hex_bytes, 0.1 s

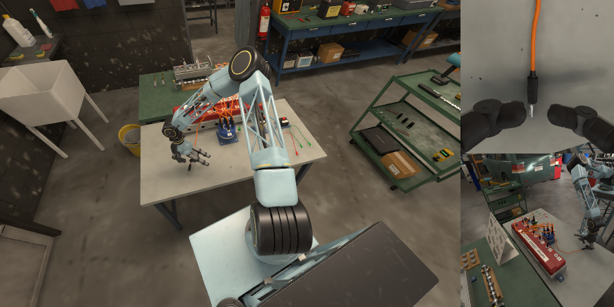R -255 904 600, 10 99 -6, 99 -11 -6, 20, tips 0 -23 158, 30 124 157, 0 20 160, -30 124 157. Base. Camera 973, 0 81 59, 100 0 0

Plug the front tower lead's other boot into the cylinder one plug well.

80E7F5835800800800DDA800800800800800800800800800800800800800800800
